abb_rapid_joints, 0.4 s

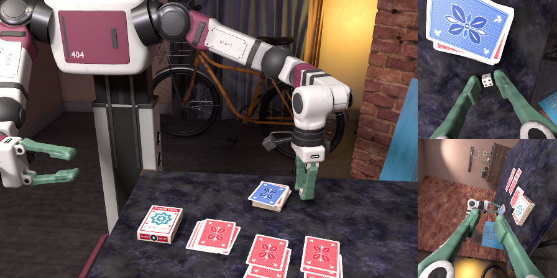R joints 42 -2 42 -86 79 -6, 514 80 150, -2 100 -1, -3 -1 -100, 26. L joints 5 70 67 -112 86 -98, 340 542 19, -1 3 -100, -98 -21 1, 25. Torso joints 714. Camera 1128 398 481, -91 -9 -40, -9 100 0
T_ROB_R: MoveAbsJ [42.3,-1.5,42.4,-86.0,79.3,-6.0], vmax, fine, tool0;
T_ROB_R: g_MoveTo 26.0;
T_ROB_L: MoveAbsJ [4.5,70.0,66.8,-112.2,86.3,-98.2], vmax, fine, tool0;
T_ROB_L: g_MoveTo 25.5;
Set_torso [713.5];

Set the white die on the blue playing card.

T_ROB_R: MoveAbsJ [42.4,-1.5,42.3,-86.0,79.3,-6.0], vmax, fine, tool0;
T_ROB_L: MoveAbsJ [4.6,69.9,66.6,-112.3,86.3,-98.4], vmax, fine, tool0;
T_ROB_L: g_MoveTo 10.0;
